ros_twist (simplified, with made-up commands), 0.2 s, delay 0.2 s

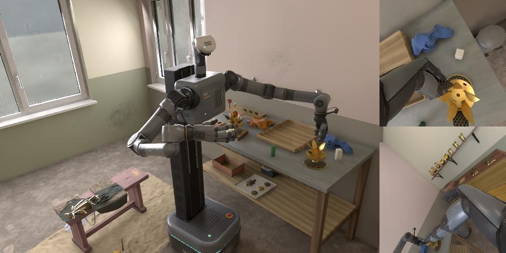R 440 -343 456, 20 98 -6, 98 -20 -2, 96, tips 17 -10 123, 28 100 125, 6 105 125, -18 104 121. L 620 368 133, 4 -62 -78, -3 -78 62, 0, tips 17 -39 123, 24 -54 124, 6 -51 125, -13 -42 57. Base. Camera 1044 -1224 933, -61 68 -41, 76 65 -7

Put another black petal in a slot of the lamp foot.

right_twist: {linear: {x: 0.000, y: 0.000, z: 0.000}, angular: {x: 0.00, y: 0.00, z: 0.00}}
right_gripper: {position: 0.096}
right_thumb: {thumb_x: 0.000, thumb_y: 0.000, thumb_z: 0.000}
right_index: {index_x: 0.000, index_y: 0.000, index_z: 0.000}
right_middle: {middle_x: 0.000, middle_y: 0.000, middle_z: 0.000}
right_ring: {ring_x: 0.000, ring_y: 0.000, ring_z: 0.000}
left_twist: {linear: {x: 0.001, y: -0.002, z: -0.019}, angular: {x: 0.00, y: 0.00, z: 0.00}}
left_gripper: {position: 0.000}
left_thumb: {thumb_x: 0.000, thumb_y: 0.000, thumb_z: 0.000}
left_index: {index_x: 0.000, index_y: 0.000, index_z: 0.000}
left_middle: {middle_x: 0.000, middle_y: 0.000, middle_z: 0.000}
left_ring: {ring_x: 0.000, ring_y: 0.000, ring_z: 0.000}
cmd_vel: {linear: {x: 0.000, y: 0.000}, angular: {z: 0.00}}
